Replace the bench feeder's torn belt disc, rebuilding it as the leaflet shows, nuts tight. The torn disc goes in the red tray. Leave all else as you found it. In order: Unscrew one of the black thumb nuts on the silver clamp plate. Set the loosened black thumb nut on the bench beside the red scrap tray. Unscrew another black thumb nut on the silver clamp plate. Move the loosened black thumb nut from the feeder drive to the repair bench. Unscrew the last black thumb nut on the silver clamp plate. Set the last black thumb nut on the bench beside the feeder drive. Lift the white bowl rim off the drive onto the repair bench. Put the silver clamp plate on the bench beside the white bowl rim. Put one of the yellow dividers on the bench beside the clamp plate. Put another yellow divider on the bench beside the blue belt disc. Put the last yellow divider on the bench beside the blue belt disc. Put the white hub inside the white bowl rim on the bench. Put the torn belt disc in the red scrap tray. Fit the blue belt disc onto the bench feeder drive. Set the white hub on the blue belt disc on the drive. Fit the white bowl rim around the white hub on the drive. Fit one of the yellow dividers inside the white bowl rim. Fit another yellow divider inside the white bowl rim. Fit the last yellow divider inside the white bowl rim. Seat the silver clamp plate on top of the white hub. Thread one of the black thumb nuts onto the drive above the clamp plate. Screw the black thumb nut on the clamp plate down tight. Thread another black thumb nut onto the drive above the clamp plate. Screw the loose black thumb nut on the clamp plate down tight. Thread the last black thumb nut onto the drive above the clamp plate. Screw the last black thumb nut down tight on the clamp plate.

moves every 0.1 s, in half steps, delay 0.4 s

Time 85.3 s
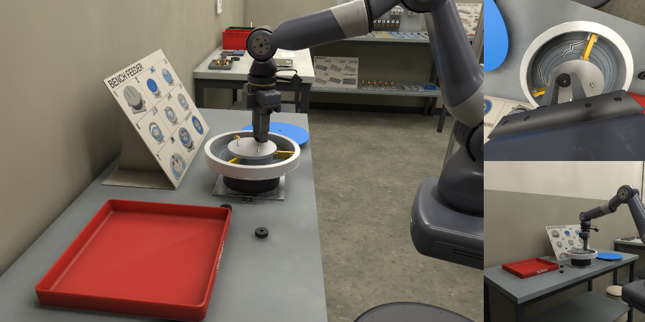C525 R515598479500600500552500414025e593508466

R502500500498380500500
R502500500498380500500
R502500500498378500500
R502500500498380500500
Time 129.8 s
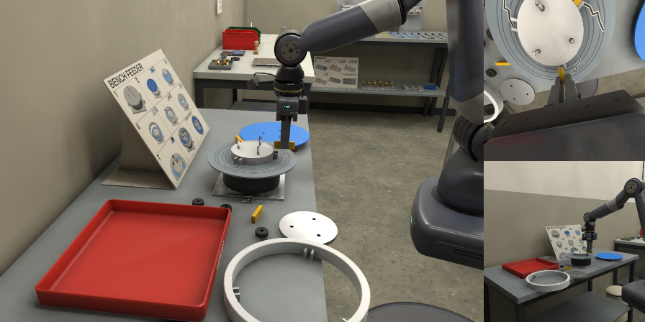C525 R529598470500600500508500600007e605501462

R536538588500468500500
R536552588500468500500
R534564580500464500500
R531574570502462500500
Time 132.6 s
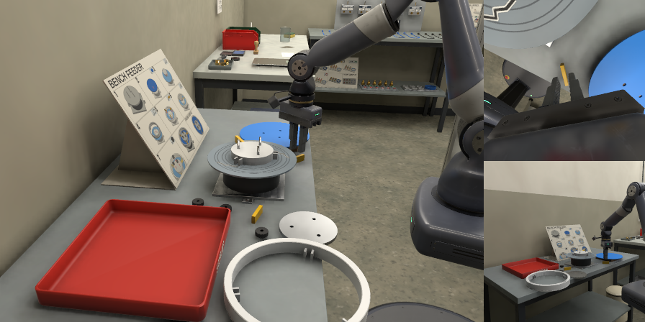C525 R542614502500600500430500571020e604503476

R398456467500428500500
R403472469500430502500
R415492472500432502500
R441516479500442502500
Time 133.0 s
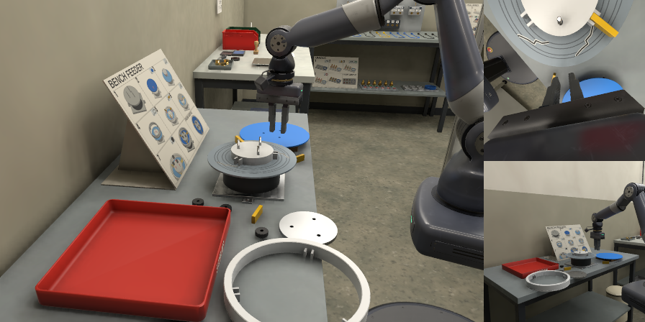C525 R525598497501600500404501528020e600504473

R469534488498456500500
R488542497498472502500
R498542500500486502500
R502532500
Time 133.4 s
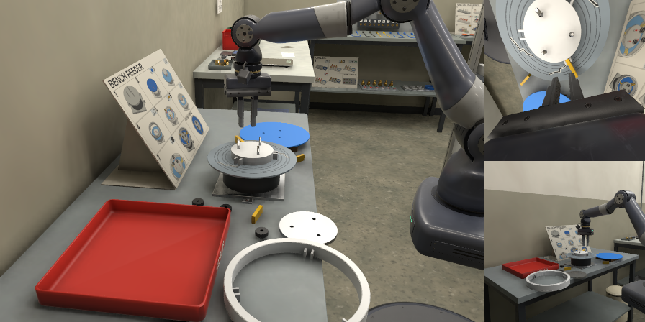C525 R505594491501600501403501477020e587513472

R502520500
R504510500
R504504500
hold
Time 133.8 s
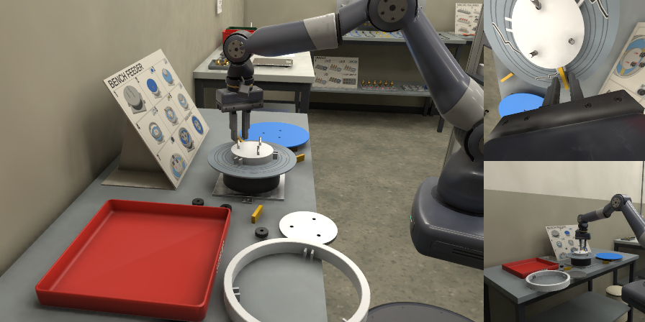C525 R502603490501600500408501460020e581518472

hold
R502498500500500500480
hold
hold
hold
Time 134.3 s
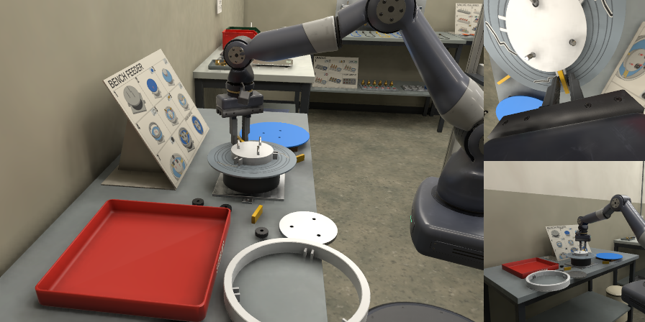C525 R502606490500600500408501460020e581519472

hold
hold
R502496502
R502492502
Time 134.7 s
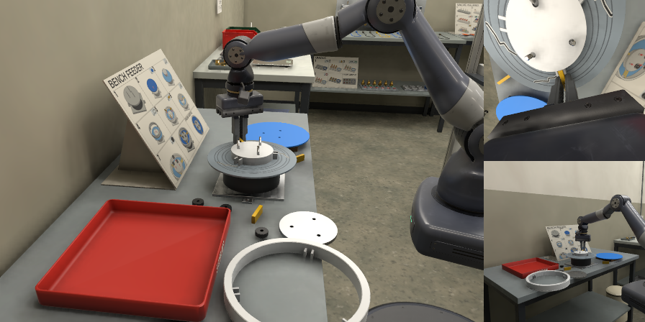C525 R502606490501600501408501460007e581519472

R504480500
R504464500
R500456508
R493458526
R481478551500502500500
R468504583500506500500
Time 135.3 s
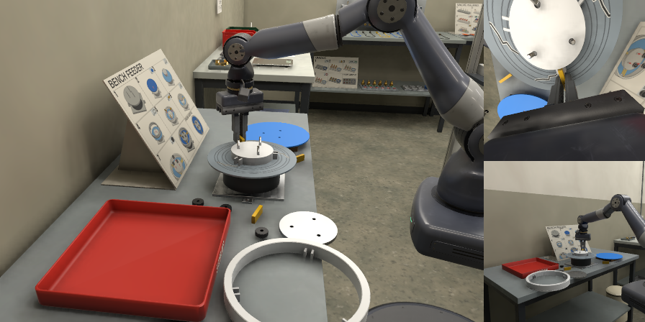C525 R502604490501600500408501460007e581518472

R463540592
R470572581500502502500
R481588553500500502500
R491590528500496502500
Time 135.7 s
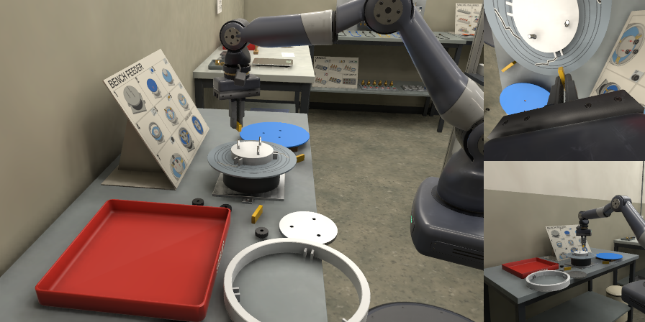C525 R499597498501600501408501461007e580519474

R498578510
R502554502
R502530500
R502518500
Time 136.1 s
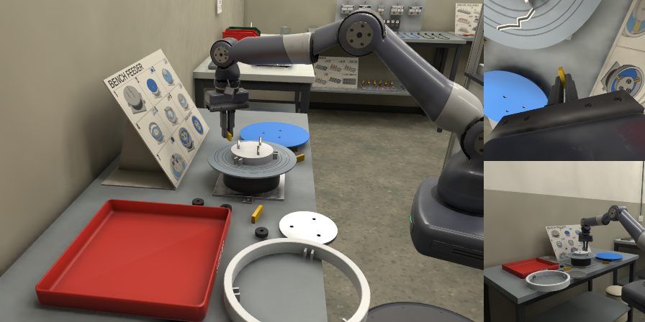C525 R493612513501600500407501462007e572533484

R502510500
R502502500
hold
hold
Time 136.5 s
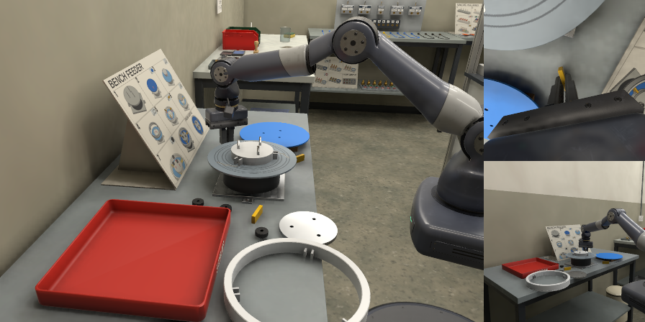C525 R493623513500600500408500461007e569537485

R502502500500498500515
R502502500500498500513
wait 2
R502492500
R502488500
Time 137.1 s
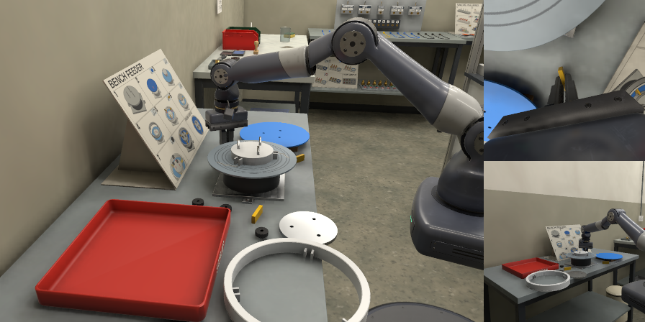C525 R493624513500600500408500460010e569538485

R502480500
R502472500
R502474500
R502486500
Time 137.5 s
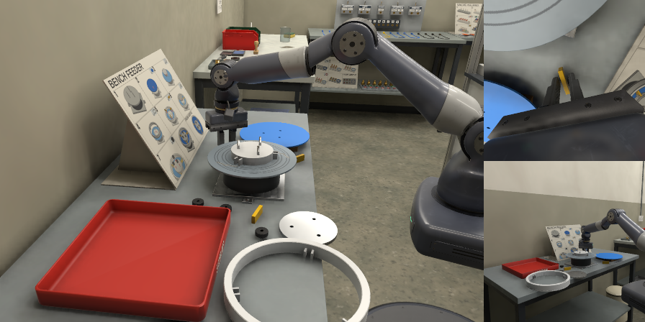C525 R493624513500600500408500460020e569538485

hold
R502498500
hold
R502488498500502500540
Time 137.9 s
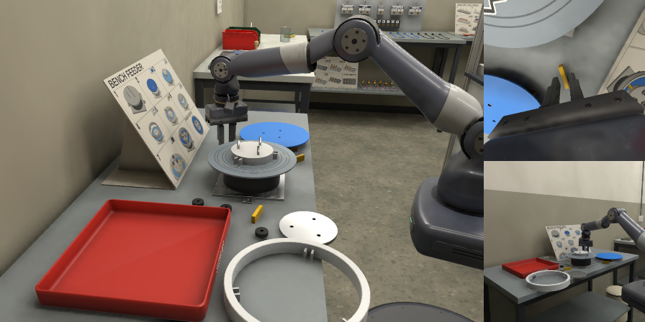C525 R493620513500600500408500460020e570536485

R504470498500506500540
R509450486500506500540
R516436467500506500540
R525436441500504500540
R536446420500502500540
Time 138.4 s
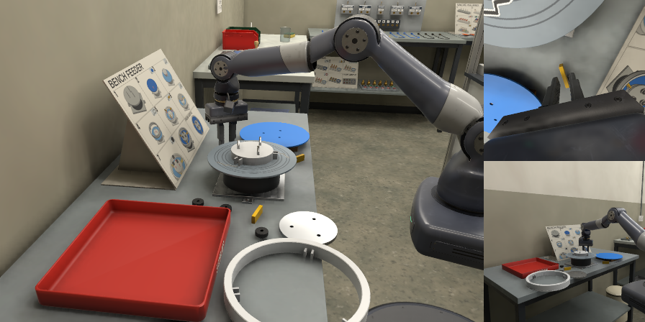C525 R493618513500600500408500461025e570536485

R543458408500498500540
R545468400500496500540
R545480402500496498500
R543486406500496498500
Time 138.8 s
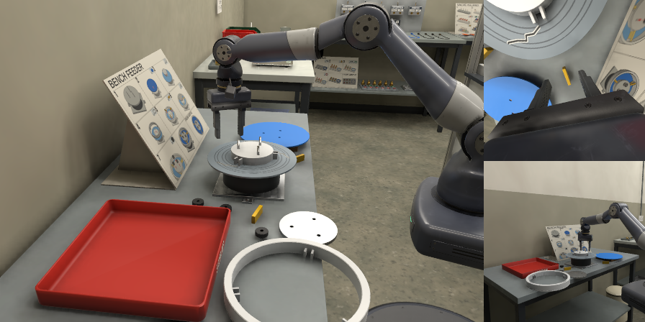C525 R496606506500600500406500465061e575527480

R536492422498496500500
R527500445
R515504471
R507502488
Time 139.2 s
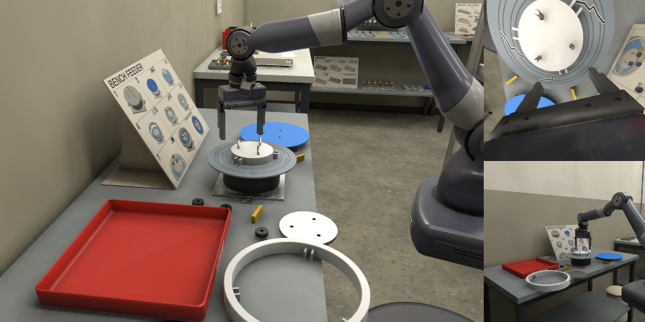C525 R504600485500600501407500463097e584515469

R502498498500500500500
hold
hold
R502508502500498500500
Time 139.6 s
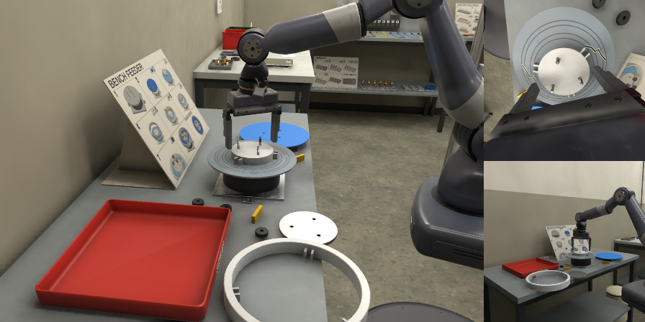C525 R510599472500600500408500461110e589510464

R504516502500496500500
R504520500
R502522500
R502520500
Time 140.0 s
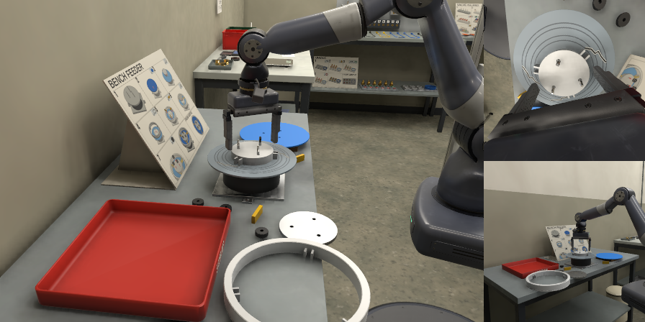C525 R510599472500600501408500461110e589510464

R502514502
hold
R502500500
hold
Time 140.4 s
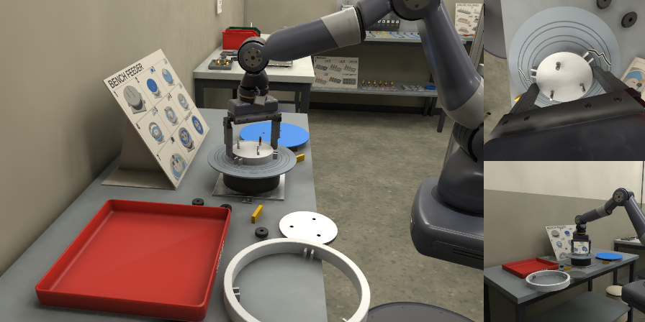C525 R510604472500600501409501460110e588511464

hold
R502498502500500500460
R502498502500500500460
R502498500500500500460
R502498500500500500490
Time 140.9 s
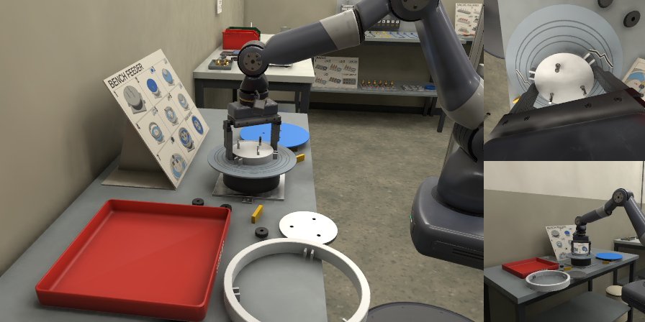C525 R510606472500600501409500460110e587512464

R502498500500500500490
R502494500500500500490
R502486500
R502472502
R504458502
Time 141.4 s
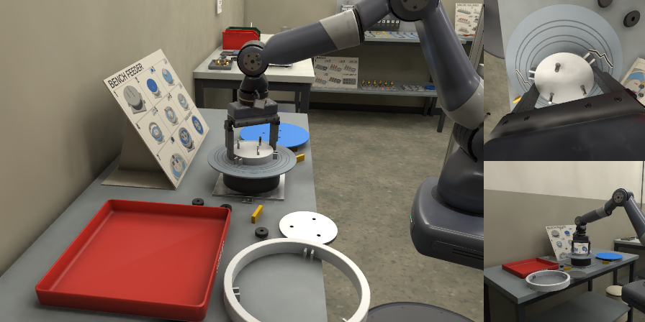C525 R510606472500600501409501460103e587512464

R504446500
R502438500
R502438498
R504446494500498500500
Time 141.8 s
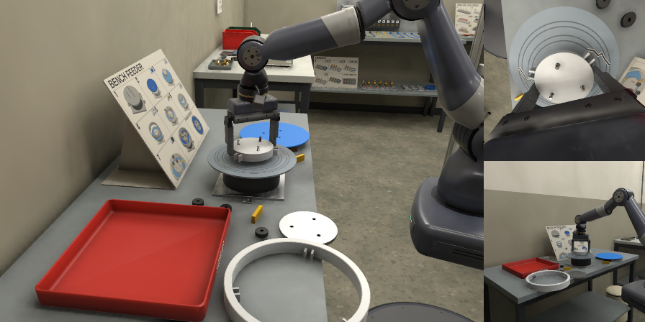C525 R510603472500600501409501460103e588511464

R507460472500492500500
R513474447500486500500
R518484417500480500500
R521490401498476500500
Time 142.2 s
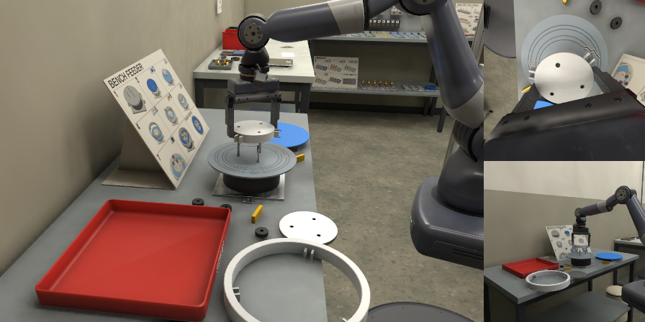C525 R510590472500600501409501459103e591509463

R521494391498474500500
R523496391498474500500
R523498391500474500500
R521500393500474500500
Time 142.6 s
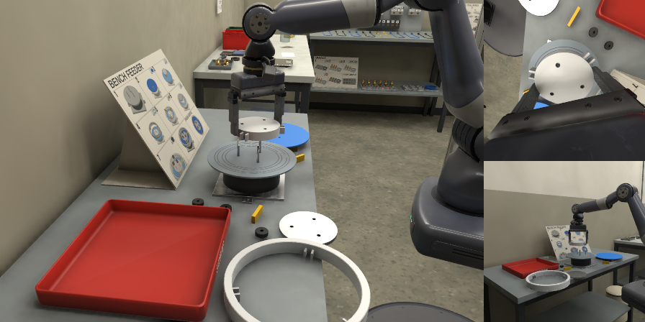C525 R512585458500600501414501449103e595506459

R521504393498474500500
R521504393498474500500
R521506393498476500500
R521508393498476500500
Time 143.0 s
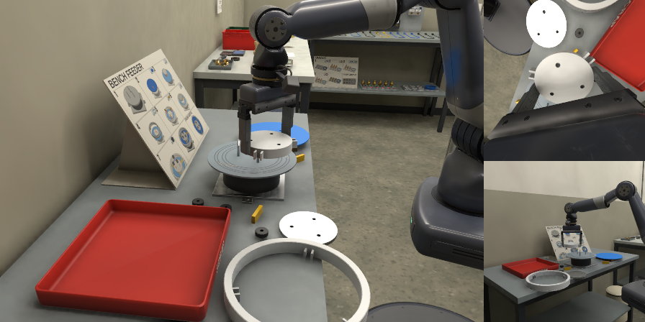C525 R516585434500600501426501433103e597505450

R521512395498476500500
R521516395500476502500
R521524397500476502500
R519530401498478500500
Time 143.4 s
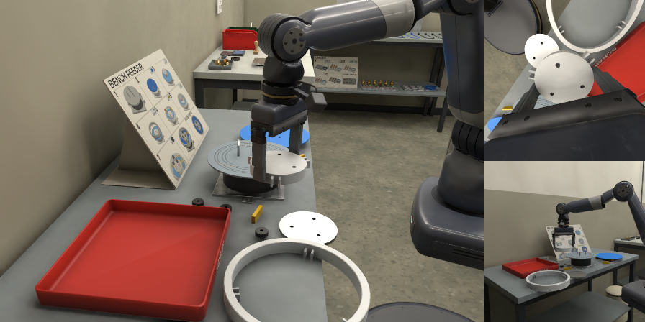C525 R520587410501600500440501420103e597507441

R516544421498482500500
R511558446498488500500
R507574472500494500500
R502588490500498500500
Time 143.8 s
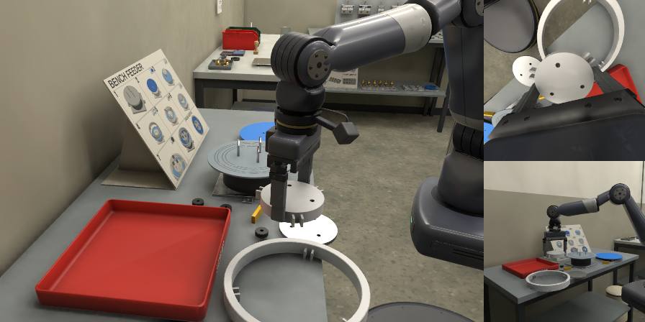C525 R524591390500600501453501412103e596511431

R502586500
R500576504
R500554504
R502536502
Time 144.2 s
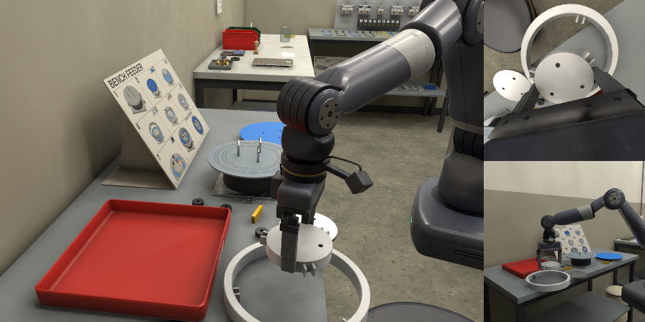C525 R526604377500600500462501407103e592517423

R502520500
R502512500
hold
R502502502
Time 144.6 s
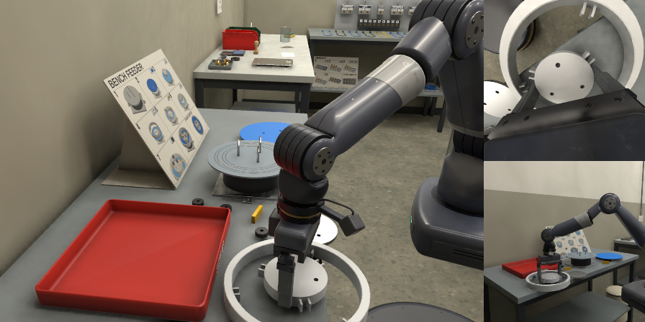C525 R526622376500600500462500407103e588522420

hold
hold
R502504502500498500514
hold
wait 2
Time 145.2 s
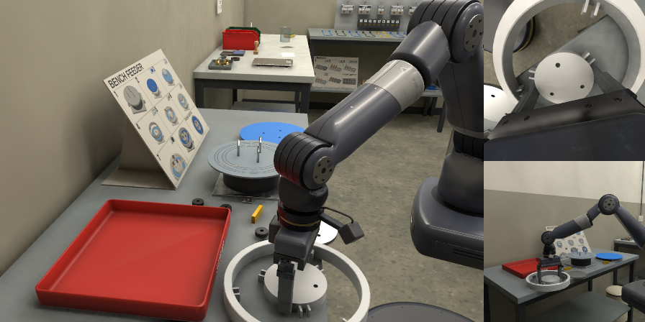C525 R526624376500600500462501407103e587523419

R502492502
R502488502
R502480502
R500470500
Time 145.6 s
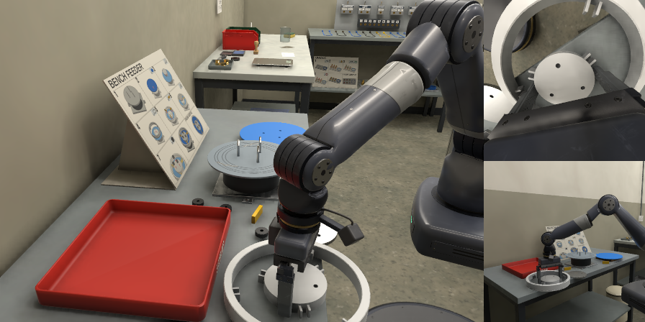C525 R526625376500600501463501407110e587524419

R500472500
hold
R502496502
hold
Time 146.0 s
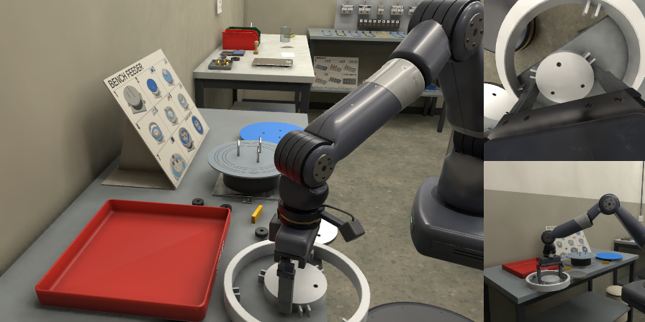C525 R526623377500600501463501407110e587523419

hold
hold
hold
hold
hold
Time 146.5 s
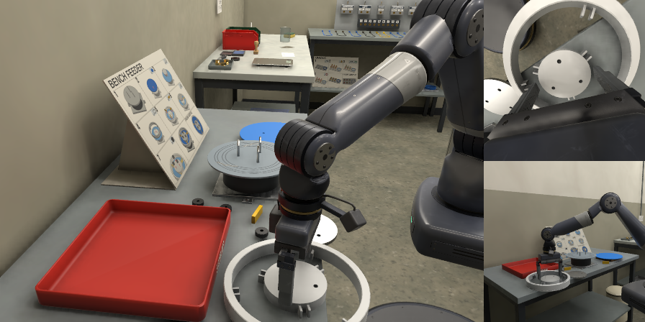C525 R526619376500600501463501407110e588522420

R505482512492510496460
R509466526484524491460
R515460551479544481460
R523466569474558469460
R524470581470564462460
R522472585468568460460
R520474585468570458460
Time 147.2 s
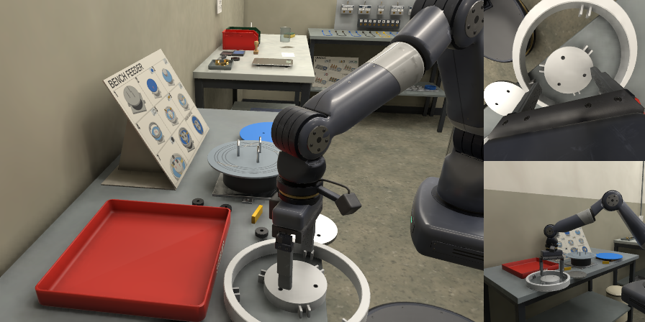C525 R527614380505600493452496413096e589519424

R520476583470568458460
R518478581470566460465
R516478579468566460500
R512480579468566460500
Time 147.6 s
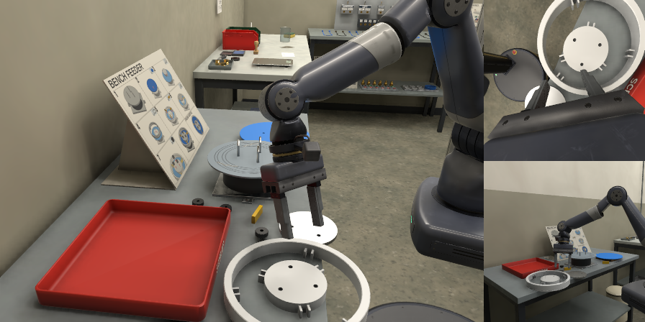C525 R532608398520591464415498448060e590512439

R510480579466566462500
R510482577466566464500
R508482579464566464500
R506484578462564464500
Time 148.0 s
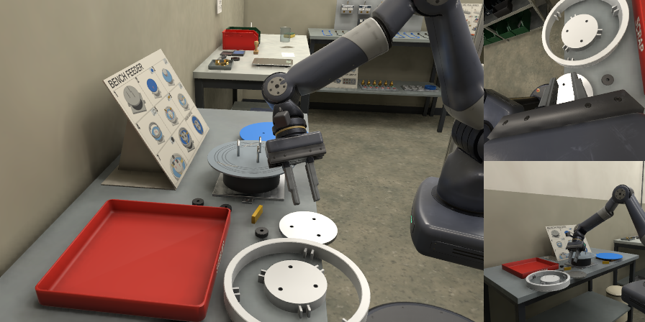C525 R535604415518572433402519494024e591509455

R504484580460564466500
R504486582460564468500
R504488586457566470500
R502490588455566472500
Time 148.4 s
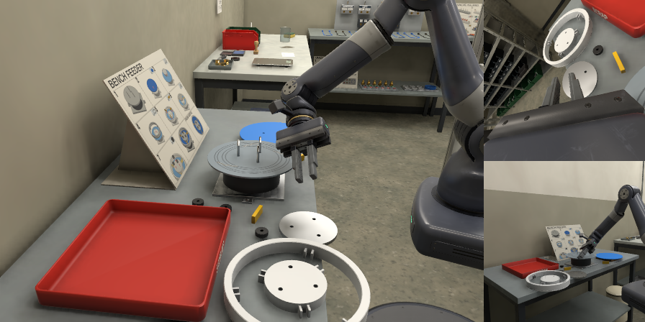C525 R537600432495548413418548531020e594507468

R502492590455564474500
R503494596453564476500
R505498598453564478500
R505506598451564480500
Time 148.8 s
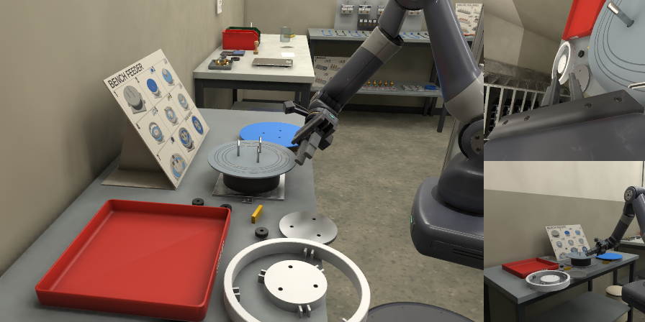C525 R538597450459525412453577544020e598508481

R505516592451560482500
R503530566461546484500
R500538538471528487500
R499526514484512491500
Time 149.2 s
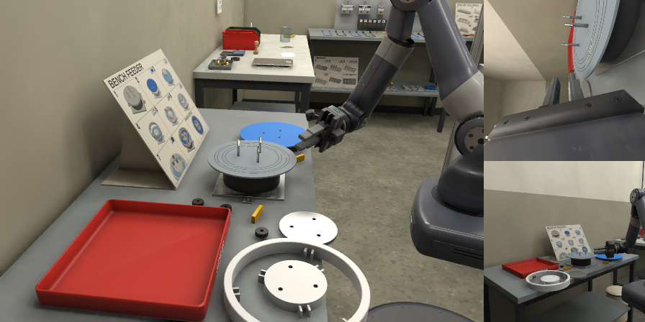C525 R539597471424508436487595527020e601510492

R500510504
R500500498
R500498498500500500500
hold
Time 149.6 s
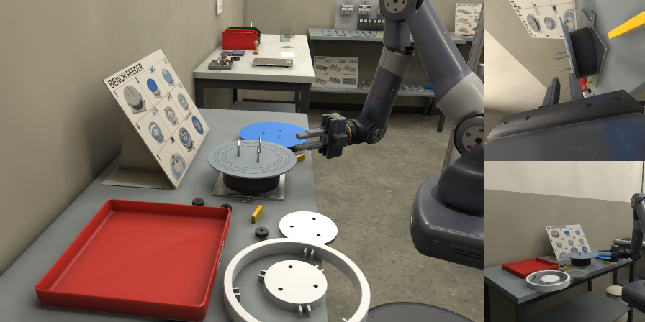C525 R539603484409503459503600502020e600516501

R502500500
R502508500
R500514498
R494514496
